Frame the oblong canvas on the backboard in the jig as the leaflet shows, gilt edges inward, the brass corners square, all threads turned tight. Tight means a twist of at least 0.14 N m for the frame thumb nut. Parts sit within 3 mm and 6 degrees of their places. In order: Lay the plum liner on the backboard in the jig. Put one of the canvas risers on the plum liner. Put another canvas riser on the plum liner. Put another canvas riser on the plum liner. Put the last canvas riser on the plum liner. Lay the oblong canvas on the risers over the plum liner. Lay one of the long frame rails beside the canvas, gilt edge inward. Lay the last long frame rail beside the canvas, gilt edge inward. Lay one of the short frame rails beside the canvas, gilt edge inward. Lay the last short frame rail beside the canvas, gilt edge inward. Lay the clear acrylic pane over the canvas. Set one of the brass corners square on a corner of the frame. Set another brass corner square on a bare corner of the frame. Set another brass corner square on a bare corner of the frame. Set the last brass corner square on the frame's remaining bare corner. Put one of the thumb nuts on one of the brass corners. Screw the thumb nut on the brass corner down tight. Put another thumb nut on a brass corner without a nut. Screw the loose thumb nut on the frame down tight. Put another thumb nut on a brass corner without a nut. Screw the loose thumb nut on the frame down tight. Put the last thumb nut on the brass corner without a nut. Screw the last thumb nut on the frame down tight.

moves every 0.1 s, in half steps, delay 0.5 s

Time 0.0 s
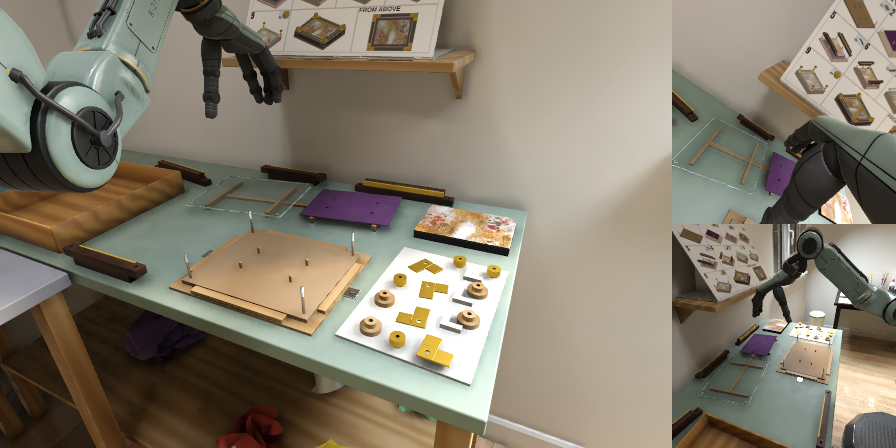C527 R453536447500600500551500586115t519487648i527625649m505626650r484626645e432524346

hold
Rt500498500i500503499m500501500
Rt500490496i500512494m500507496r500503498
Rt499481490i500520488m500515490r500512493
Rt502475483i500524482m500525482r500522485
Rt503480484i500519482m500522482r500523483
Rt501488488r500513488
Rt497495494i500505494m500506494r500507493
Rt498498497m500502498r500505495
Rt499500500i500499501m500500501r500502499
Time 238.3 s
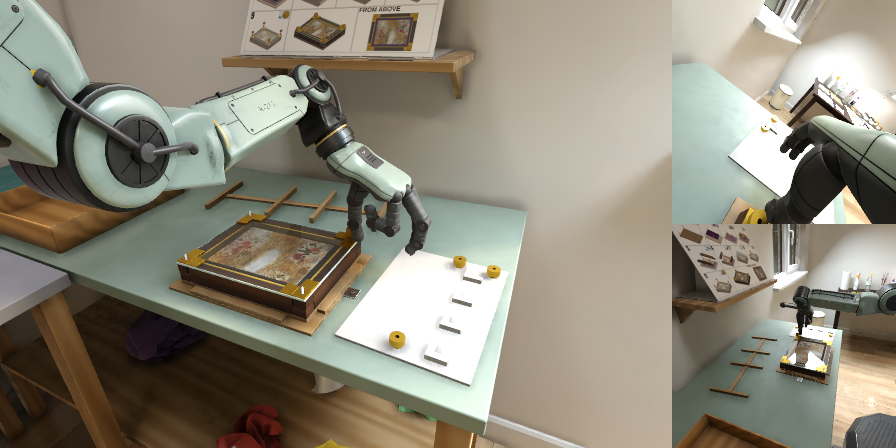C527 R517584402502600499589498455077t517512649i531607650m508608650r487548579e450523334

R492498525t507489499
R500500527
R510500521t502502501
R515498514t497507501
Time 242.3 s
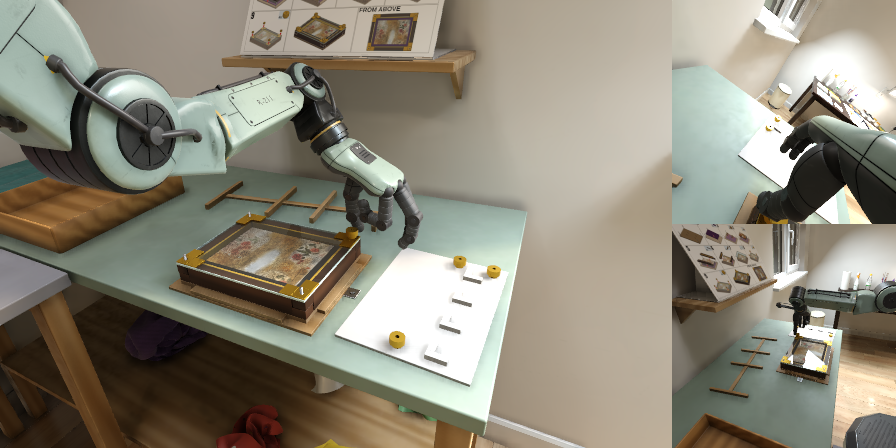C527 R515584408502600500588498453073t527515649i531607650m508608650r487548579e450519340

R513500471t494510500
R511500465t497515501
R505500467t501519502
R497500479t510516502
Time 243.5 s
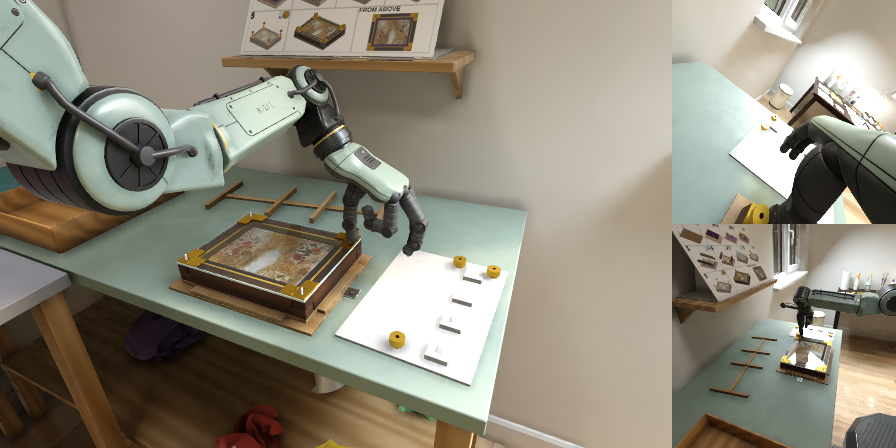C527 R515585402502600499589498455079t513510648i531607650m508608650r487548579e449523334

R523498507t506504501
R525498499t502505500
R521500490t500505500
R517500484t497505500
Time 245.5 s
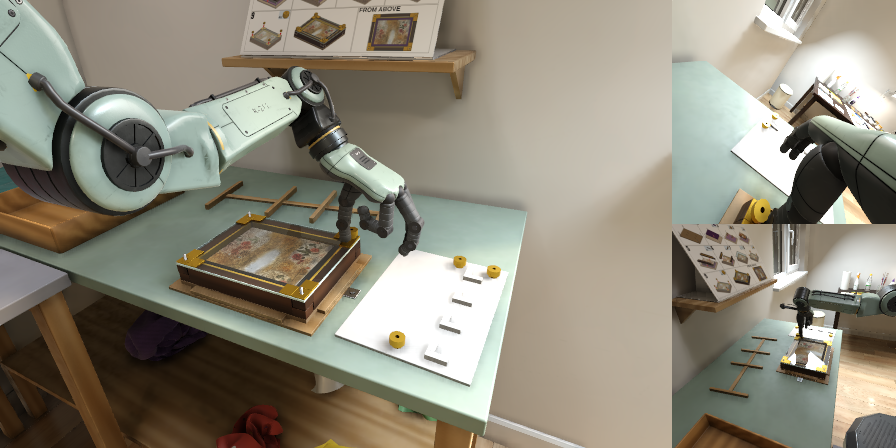C527 R514585402502600499590498456087t512501648i531607650m508608650r487548579e449523334

R465498521501432503500t501510500i500489500m500489500
R470498521501434503500t500510500i500489500m500489500
R472498520501434503500t500510500i500490500m500489500
R483500512502434501500t500509500i500490500m500489500
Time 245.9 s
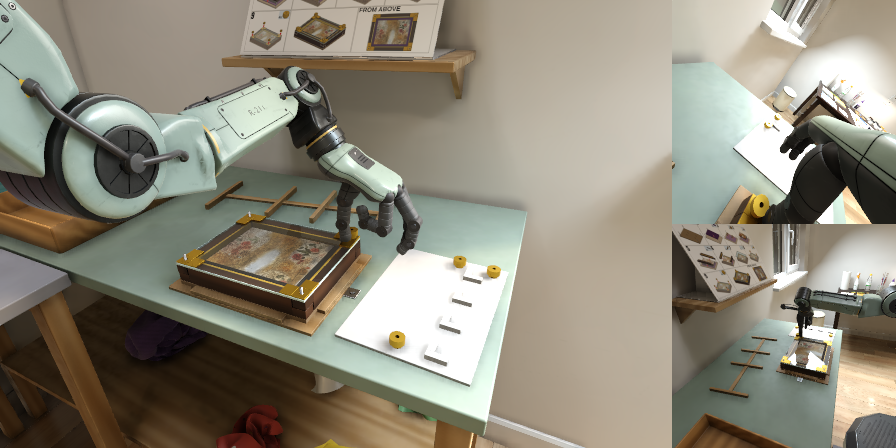C527 R513585403502600499593498465081t517506649i531606650m508606650r487548579e447525332

R495500502502438501500t500509500i500494500m500495500
R502500496502440501500t500504500m500499500
R504500497502442501500t500503499i499496499m500497499r500500499
R504502497502444501500t500500499i500498500m500498500r500500501
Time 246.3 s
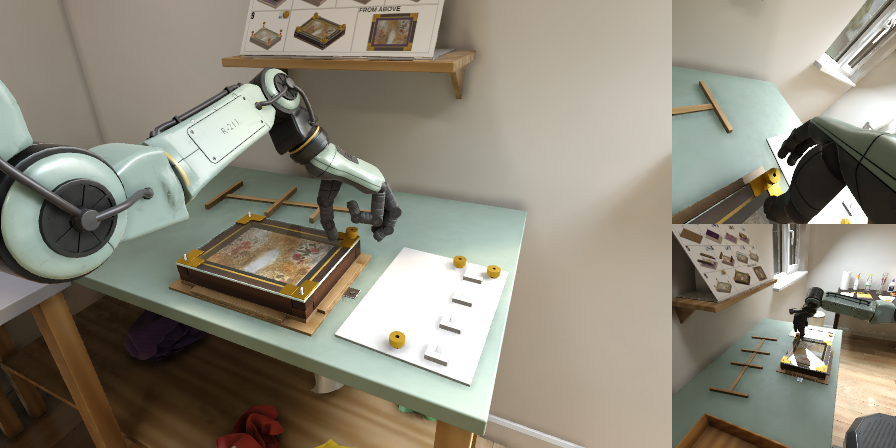C527 R504584409500600499598500521052t519519649i531591650m508590650r487548579e441533319

R504500497502444501500t500503500i500498500m500498500
R502500496500444500500t500503500i500499500r500501500
R503500499500442500500t500499501r500501500
R504500500501442503500t500501500
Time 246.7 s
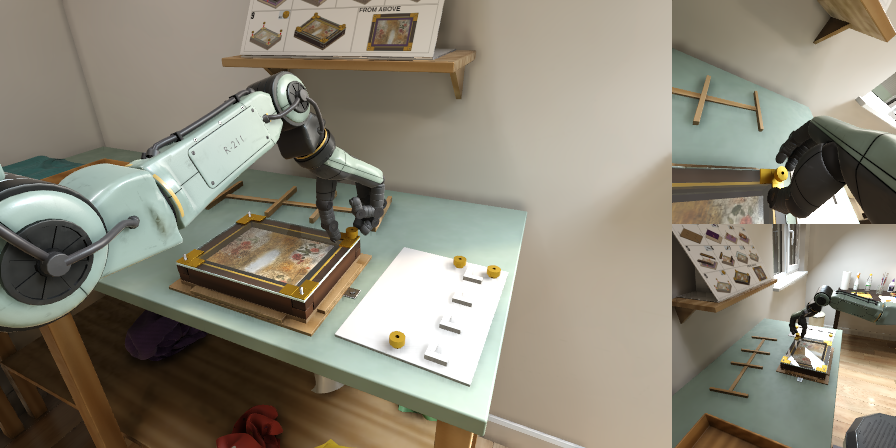C527 R503584410500600499580500559036t520528649i531584650m508583650r487548579e441535313

R505500498501440503500i500501500r500499500
R504500500499440502500i500501500r500499500
R503500499499438502500i500500501
R503500499499434502500i500499500
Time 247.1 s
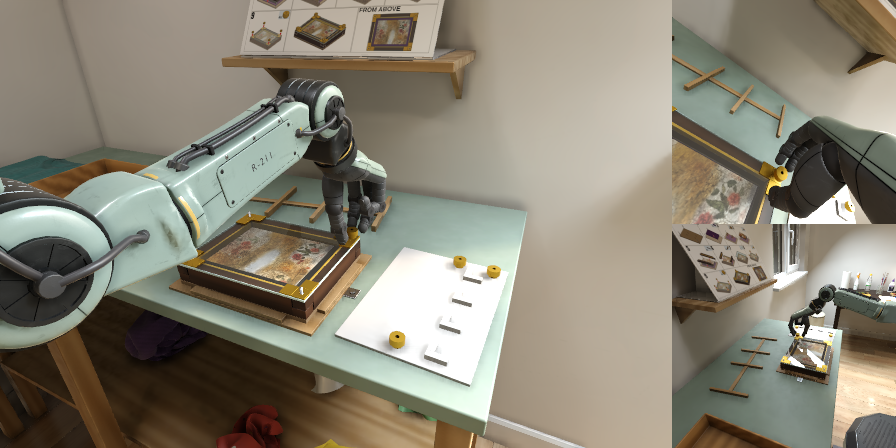C527 R503584409501600499543500590031t520531648i531581650m508581650r487549580e446535311

R504500500499434502500i500499500
R504500502499434502500
R502500501499432502500
R502498501499434502500
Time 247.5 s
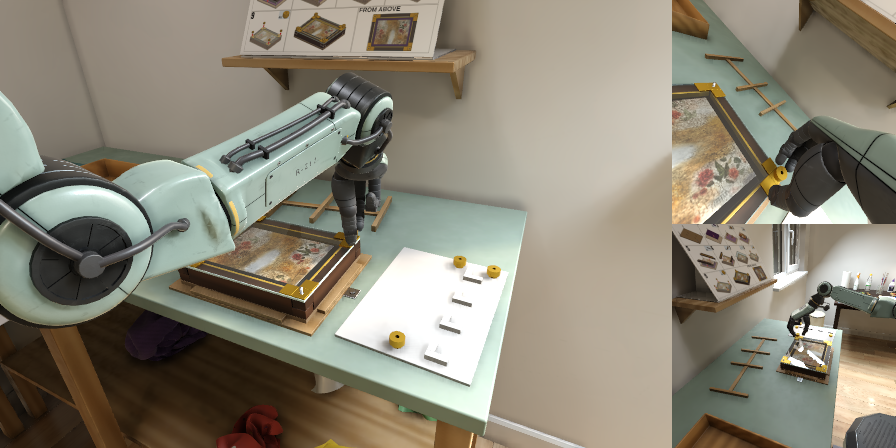C527 R504584409501600500504500600031t520531648i531581650m508581650r487548580e452532314

R502498501499440502500
R498498504499448502500
R496498504497454501500
R496498503498464499500
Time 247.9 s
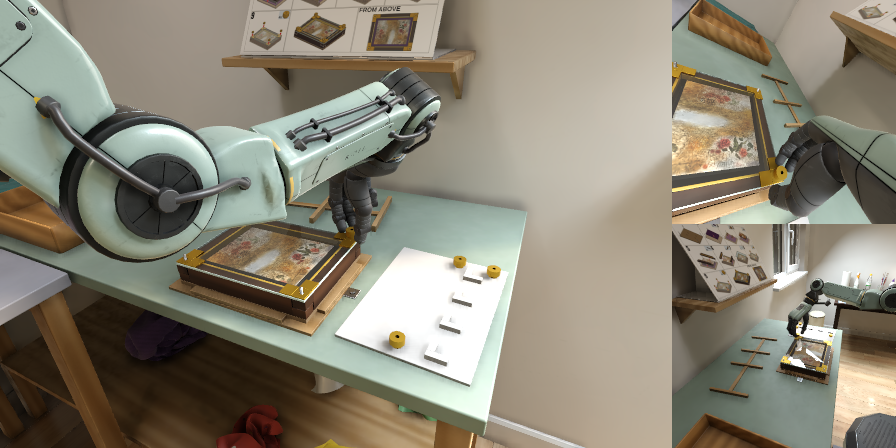C527 R505584410501600500448500586030t520531648i531580650m508581650r487548580e467521326

R497498501500482500500
hold
hold
hold
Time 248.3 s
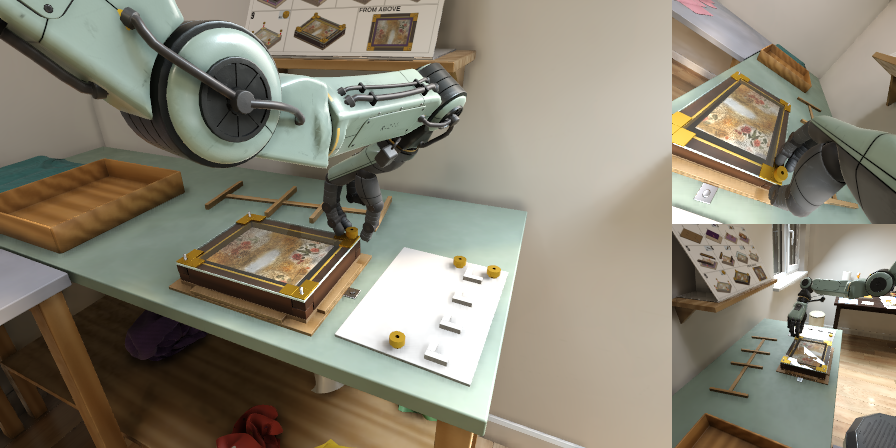C527 R505584410500600501417500555030t520531648i531580650m508581650r487548580e477508337

hold
R499504502i500498500m500499500
R499508502t500504500i500494500m500495500
hold
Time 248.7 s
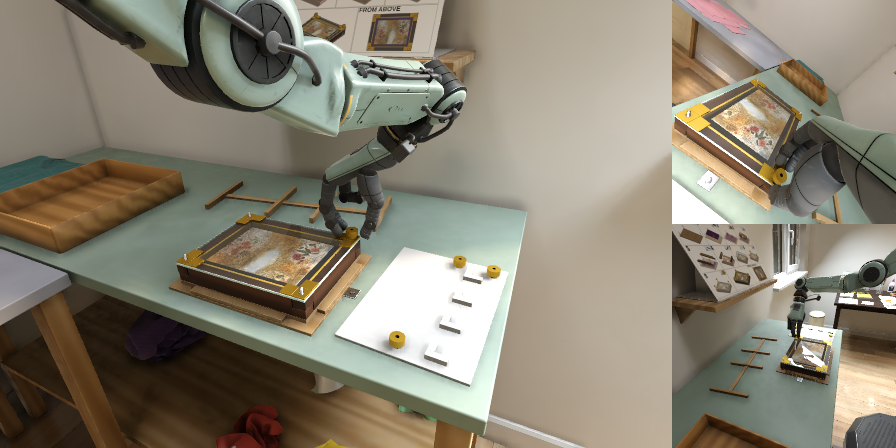C527 R504584411500600500410500544030t520531648i531580650m508581650r487548580e478504340

Rt500504500i500494500m500495500
Rt500504500i500494500m500495500
Ri500494500m500495500
Rt499504500i500494500m500495500
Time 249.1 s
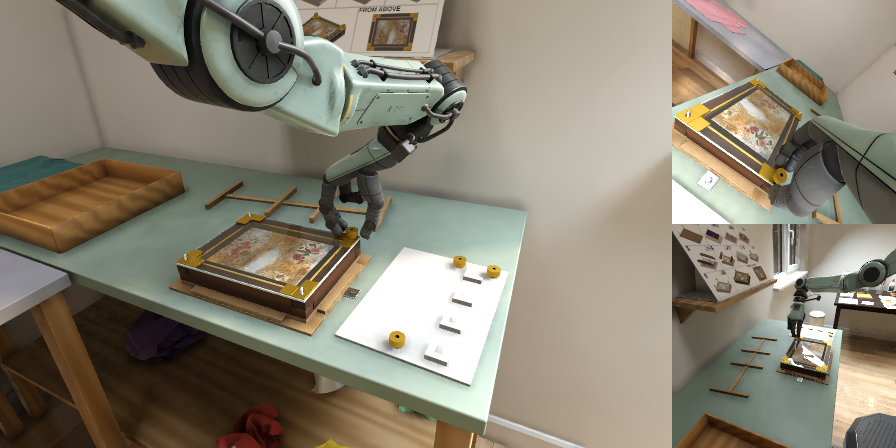C527 R504585411500600500411500545029t520531648i531579650m508580650r487548580e478504341

Rt499499500i500499499m500495500
Rm500495500
Rt500505499i499494499m500498499
Rt501515496i498490497m499495496r500501497
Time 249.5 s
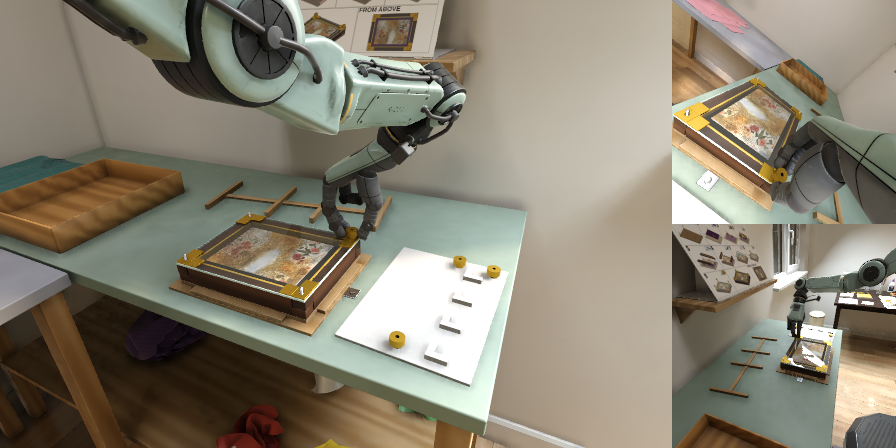C527 R504585411500600500411500545016t520537649i531572651m508573650r487548580e478503341

R501500498500502500500t502523493i498486496m499491495r500500496
R504502497500518500500t502525492i497486495m499490495
R504500497500536500500i497486495r500500497
R502500496500544500500t503523492m500490495r500500497
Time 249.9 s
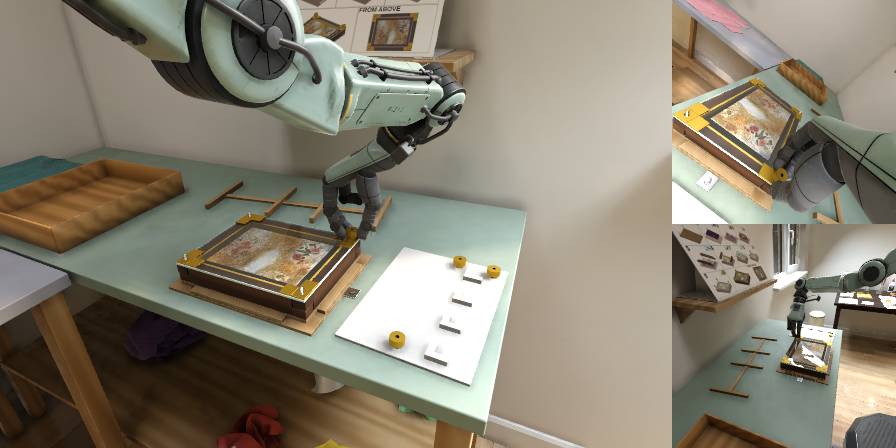C527 R504585411500600500411500545014t519536649i531571650m508569651r487548580e478504341

R501502498501548498500t505522492m500489495r500500497
R501500498501550498500r500501497
R501500498500550500500r500501497
R501502498500548500500
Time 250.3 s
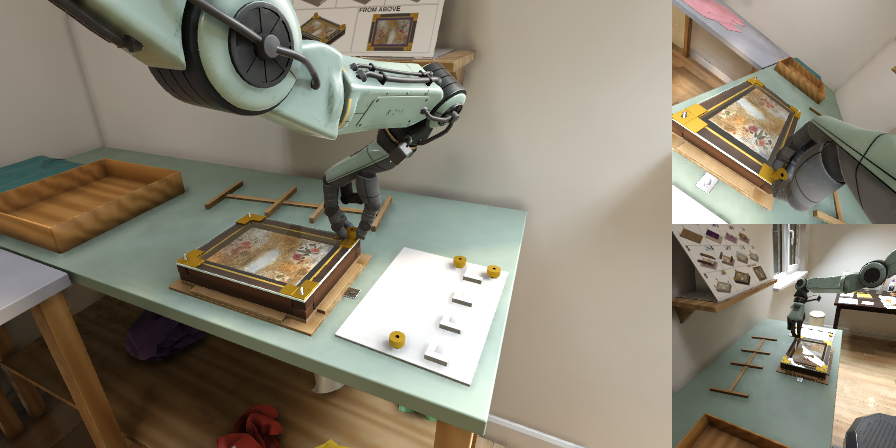C527 R504585411500600500413500550010t519540648i532568650m508568649r487548576e477506339

R499500497501548498500i497485495r500501497
R499500497501548498500
R499502497500548500500
R497502496500550500500i496486494r500502498
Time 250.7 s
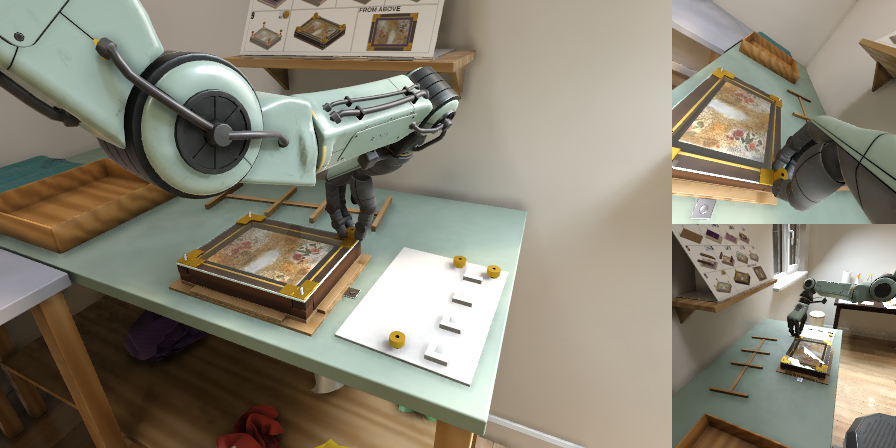C527 R504585410500600500436500577009t518540648i531568650m508569649r487549572e469519328

R496502498499550497500
R498500499499548497500
R497500501500546500500
R497500501500532500500t507522492
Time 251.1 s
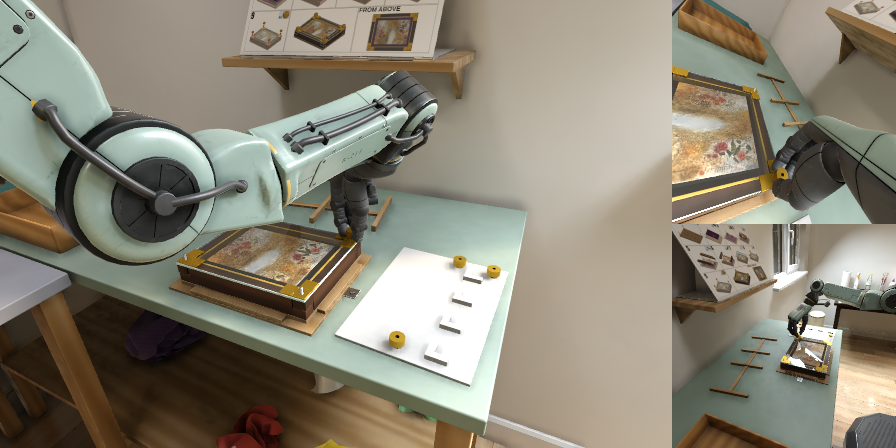C527 R504585410500600500469500595009t518540648i532568651m508569650r487550569e460527320

hold
hold
R496500498500522500500
R496500496500544500500t507526491i496484494m499488495
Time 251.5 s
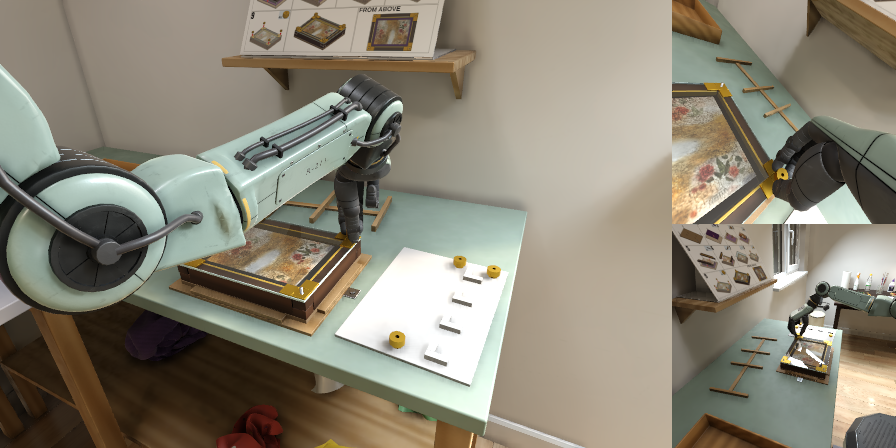C527 R504585410500600500510500600009t517540648i532568650m508569650r486552567e451533313

R495500497498552499500t506527490i496483493
R495500497498552499500m499487494
R494500499500550500500i495482492
R494500499500550500500
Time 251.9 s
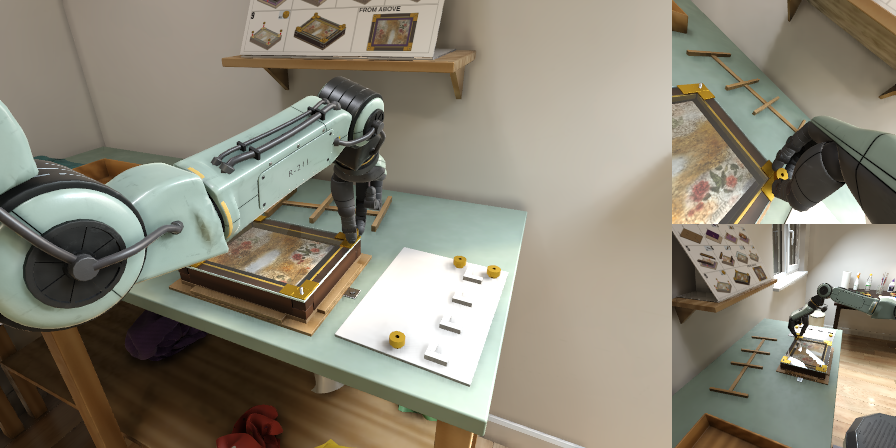C527 R504585410500600500522500598009t519540648i532568650m508569649r486552567e448534312

R496500500498552499500
R497500501498548499500
R499500502498530499500
hold
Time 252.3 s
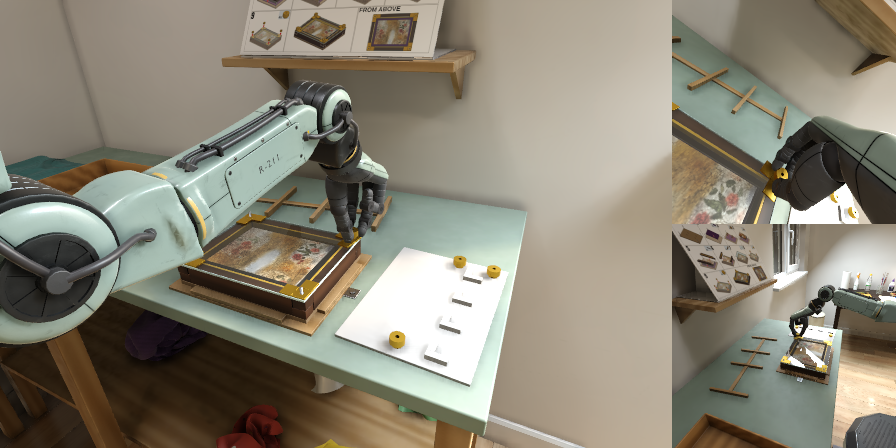C527 R504585410500600500557500582008t518541648i532568650m508569650r486552567e443535311

hold
R496500500500520500500
R494500499500542500500
R493500501499550502500
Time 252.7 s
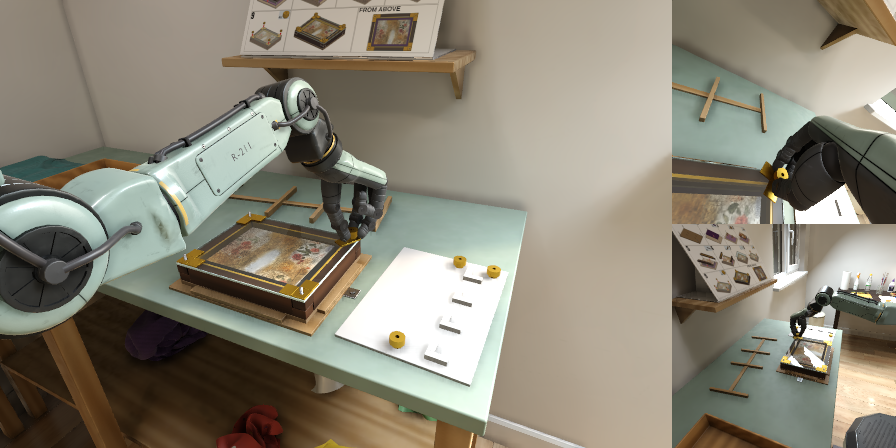C527 R504585410500600500582499557009t519540648i531568650m507569650r486552567e442534314

R493500501499552502500
R495500502500552500500
R495500502500552500500
R496500503499550502500
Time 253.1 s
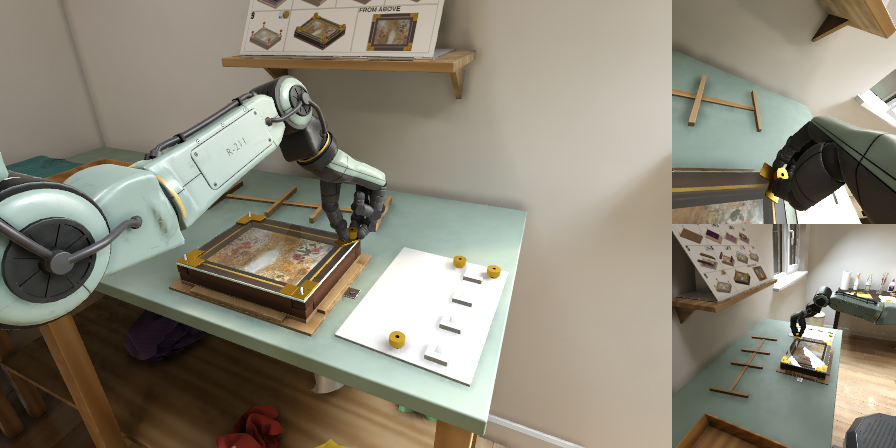C527 R504585410501600500589499546009t519541648i531569650m507569650r486552567e441534316

R499500502497546501500t507526491i496480492m500489495
R499500502498530499500
hold
hold
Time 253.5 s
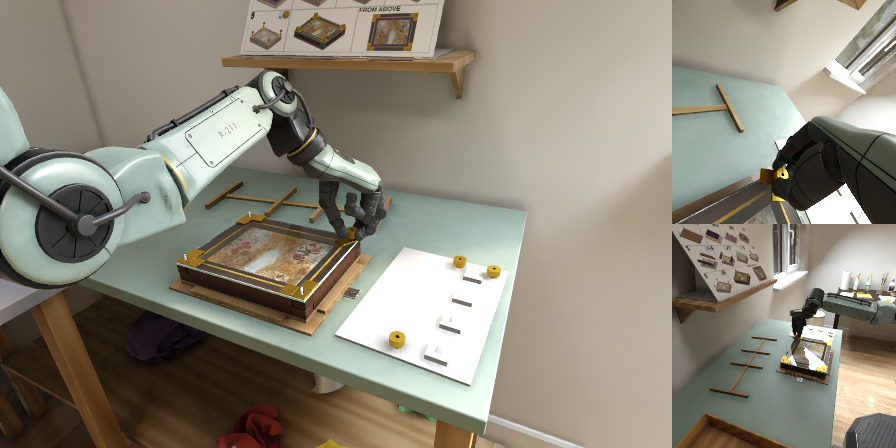C527 R504585410501600501600499508009t519541648i531569650m507568650r486552567e442530325

hold
Rt503514496i497490497m500494498
Rt499500500i499500500m500499500
Rt500499500i500501500m500501500
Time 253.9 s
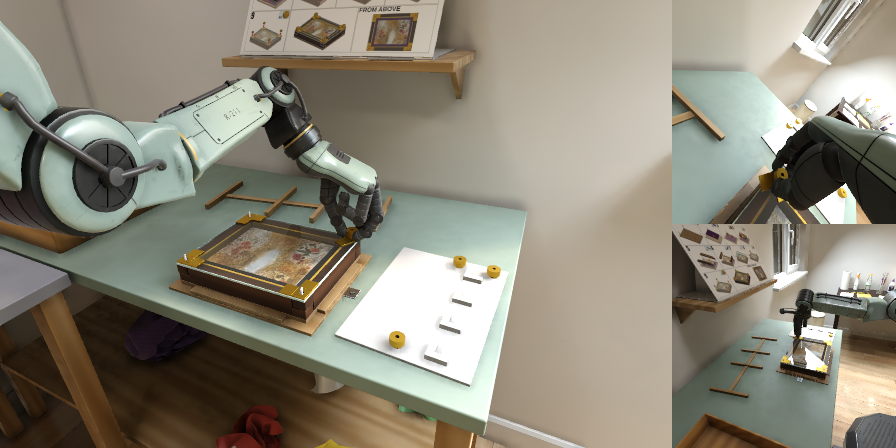C527 R504585410501600500598499481009t519540648i532568650m508568650r486552567e443526331

hold
Rt501500499i500500499m500501499
Rt501499499i500500499
Rt501495500i500504500m500505500r500500501
Rt500492500i500511499m500509500r500498505
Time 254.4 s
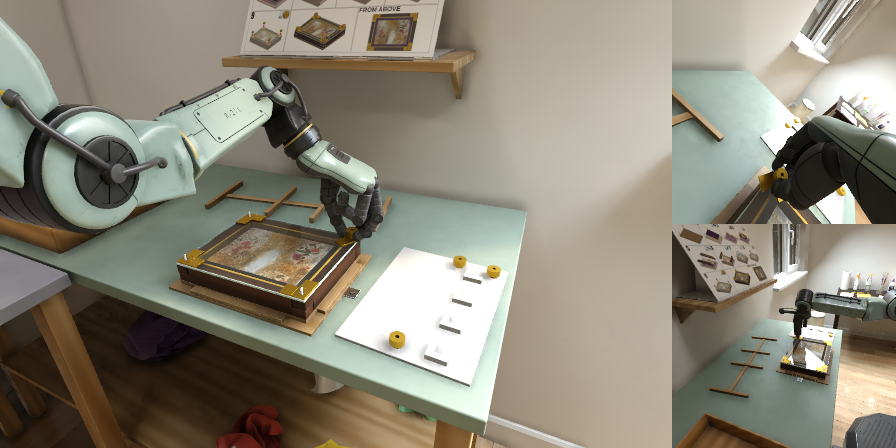C527 R504585410501600500598499480010t519539649i532569651m508569650r486552567e443526332

Ri498512499m500512500r500498506
Rt500497501i498507500m500507500r500499506
Ri499501500m500501500r500499506
Rt500501500r500499506
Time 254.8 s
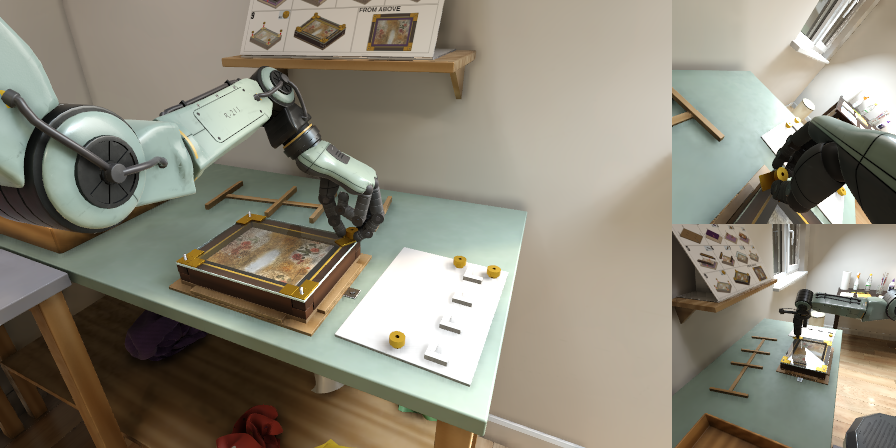C527 R504585411501600500598499480014t519538648i533571650m508571650r486552567e443526332

R498498499500484500500i500499500r500498504
R494498499499456502500r500499502
R493498496499438502500
R498496495502432501500r500500501
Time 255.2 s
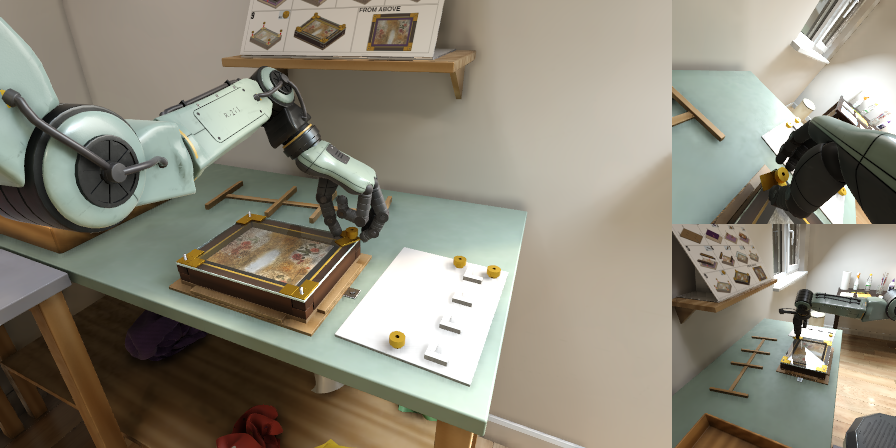C527 R504585411501600500598499480033t519530649i531582650m508583650r487550574e443526332

R502496496503434499500
R501498498503436499500
R501498498500438500500
R504498497500440500500
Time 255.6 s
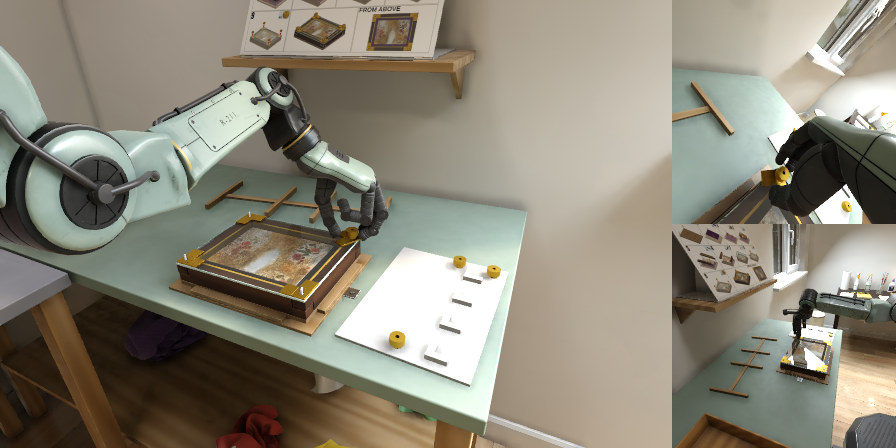C527 R503585411500600499600500509030t519531648i531581650m508581650r487548579e442530324

R504498497502442501500
R502502496502444501500
R504500497502444501500
R504500500502442501500
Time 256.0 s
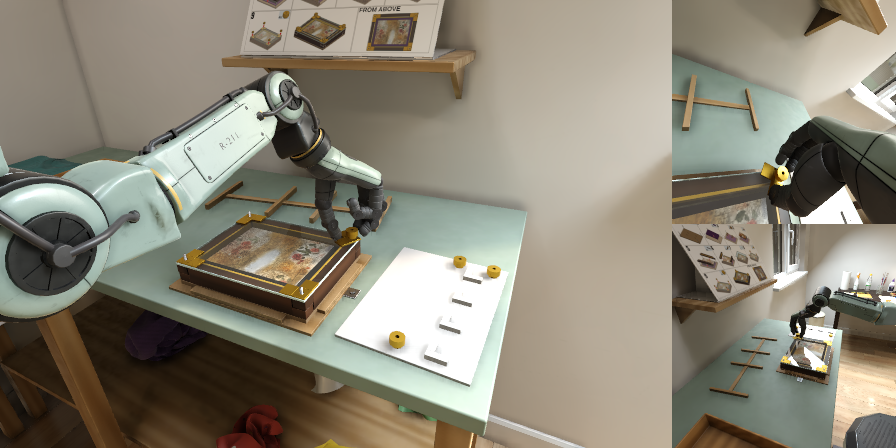C527 R503584410500600499586500550030t519532648i531581650m508581650r487548580e441534315

R506498505502442501500
R505500507499448502500
R503500504499470502500
hold
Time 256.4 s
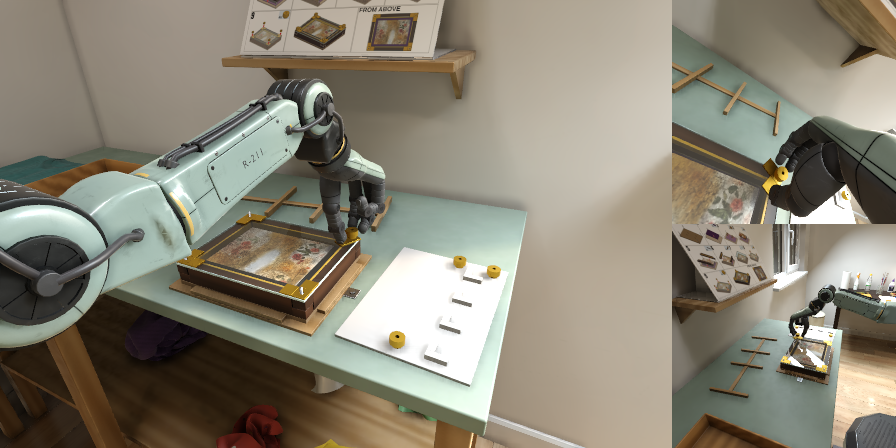C527 R503584409501600499551500586030t519532648i531581650m508581650r487548580e444535310

hold
R500498500
hold
hold
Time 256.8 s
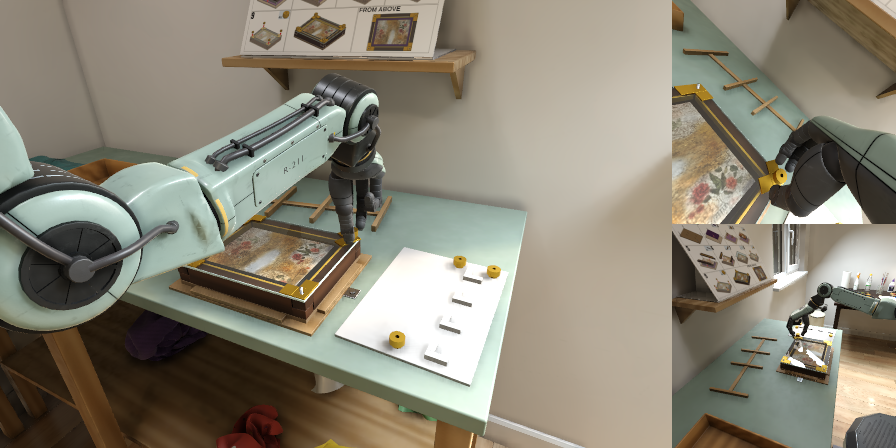C527 R504584411501600500518500598030t519532648i531581650m508581650r487548580e450533313

R502504501
R502506501t500503500i500496500m500496500
R502504501t500504500i500495500
Rt500504500i500495500m500496500
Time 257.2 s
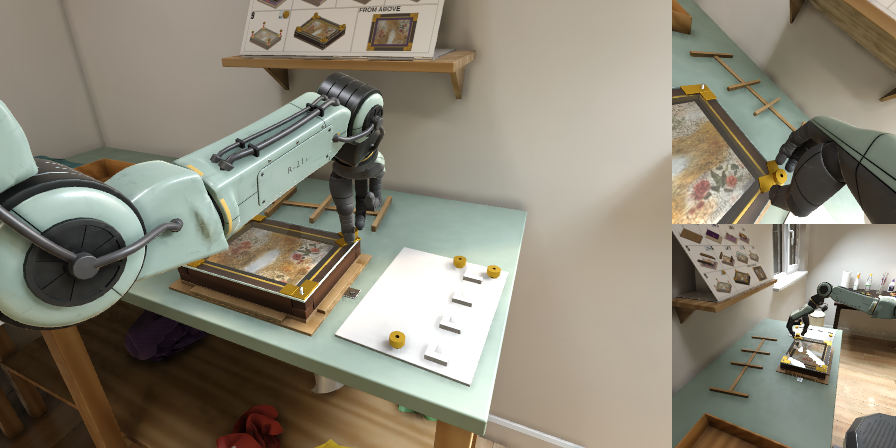C527 R504584410500600500518500598030t519532648i531581650m508581650r487548580e450533313

Rt500504500i500495500m500496500
Rt500503500i500495500m500496500
Rt500503500i500495500m500496500
Rt500499500i500495500m500496500
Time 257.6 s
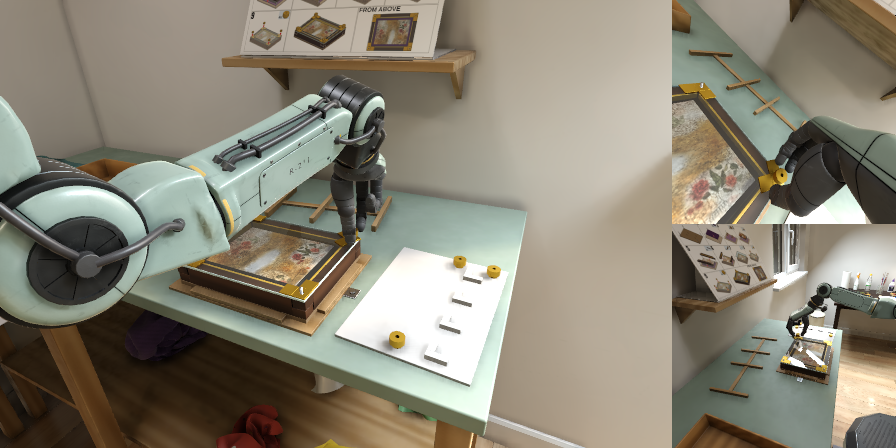C527 R504585411500600500518500598027t519533648i531579650m508579650r487548580e450533313

Rt500498500i500499500m500496500
Rm500495500
Rm500495500
R499500497500504500500m500498500
